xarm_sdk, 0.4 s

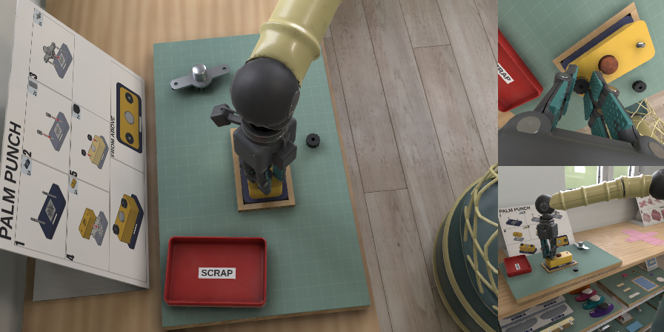R 784 88 107, 0 0 -100, -71 -71 0, 21. Camera 791 510 964, 2 -45 -89, -100 1 -3
arm.set_servo_cartesian([783.7, 87.9, 106.6, 179.9, -0.2, -45.1])
arm.set_gripper_position(162)

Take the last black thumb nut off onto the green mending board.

arm.set_servo_cartesian([784.0, 87.7, 105.6, 179.9, -0.1, 3.8])
arm.set_gripper_position(121)
